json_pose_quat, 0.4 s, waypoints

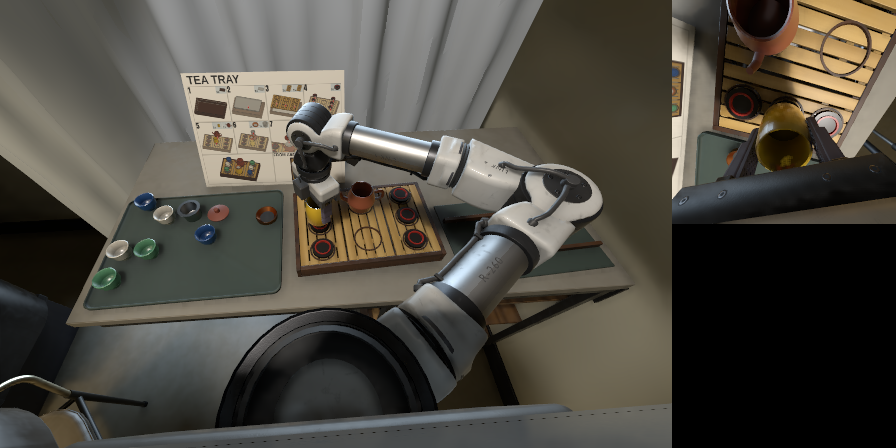R 642 12 103, 1 0 -100, -85 -53 -1, 58. Base. Camera 242 -5 604, 58 -4 -82, -6 -100 0
{"arm": {"position": [0.642, 0.012, 0.103], "rotation": [0.002, -0.875, 0.485, -0.005], "gripper": 0.058}, "base": [0.000, 0.000, 0.000]}

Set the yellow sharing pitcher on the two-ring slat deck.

{"arm": {"position": [0.612, -0.061, 0.099], "rotation": [-0.002, -0.952, 0.306, -0.003], "gripper": 0.053}}
